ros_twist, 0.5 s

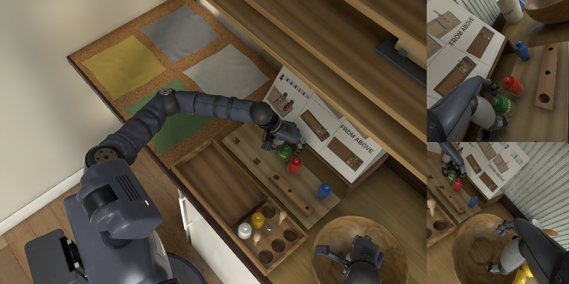R 574 -275 203, 0 0 -100, 87 50 0, 69, tips 15 5 124, 24 89 125, 6 89 126, -10 40 66, -21 39 59. L 647 146 69, 1 0 -100, -87 49 0, 53, tips 15 -13 124, 24 -81 125, 7 -81 125, -10 -40 66, -22 -39 60. Base. Camera 113 -374 1332, 22 45 -87, 90 -44 0

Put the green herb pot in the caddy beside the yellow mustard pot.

right_twist: {linear: {x: 0.000, y: 0.000, z: 0.000}, angular: {x: 0.00, y: 0.00, z: 0.00}}
right_gripper: {position: 0.070}
right_thumb: {thumb_x: 0.000, thumb_y: 0.000, thumb_z: 0.000}
right_index: {index_x: 0.000, index_y: 0.000, index_z: 0.000}
right_middle: {middle_x: 0.000, middle_y: 0.000, middle_z: 0.000}
right_ring: {ring_x: 0.000, ring_y: 0.000, ring_z: 0.000}
right_little: {little_x: 0.000, little_y: 0.000, little_z: 0.000}
left_twist: {linear: {x: 0.000, y: 0.000, z: 0.000}, angular: {x: 0.00, y: 0.00, z: 0.00}}
left_gripper: {position: 0.037}
left_thumb: {thumb_x: 0.000, thumb_y: -0.016, thumb_z: 0.000}
left_index: {index_x: 0.000, index_y: 0.018, index_z: 0.000}
left_middle: {middle_x: 0.000, middle_y: 0.018, middle_z: 0.000}
left_ring: {ring_x: 0.000, ring_y: 0.000, ring_z: 0.000}
left_little: {little_x: 0.000, little_y: 0.000, little_z: 0.000}
cmd_vel: {linear: {x: 0.000, y: 0.000}, angular: {z: 0.000}}
